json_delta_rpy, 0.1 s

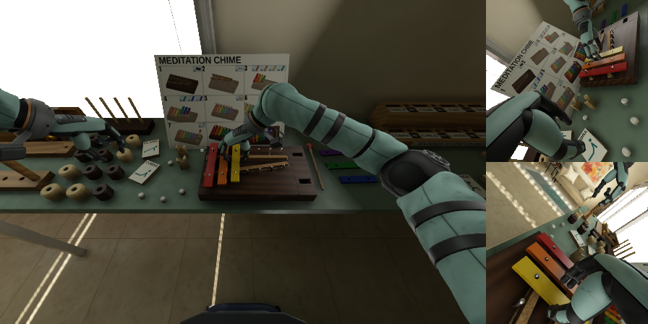R 561 24 856, 1 1 -100, 2 100 1, 36, tips 12 15 104, 18 62 105, 3 65 105. L 492 302 949, 0 0 -100, -82 58 0, 17, tips 12 -19 105, 12 -60 106, 5 -37 62. Base. Head 0 34. Camera 227 1 1233, 64 0 -77, 0 -100 0

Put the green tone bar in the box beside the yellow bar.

{"right": {"position": {"x": 0.0, "y": -4.5, "z": 8.1}, "rotation": {"roll": 0.0, "pitch": 0.0, "yaw": -0.5}, "grip": 0.45}}
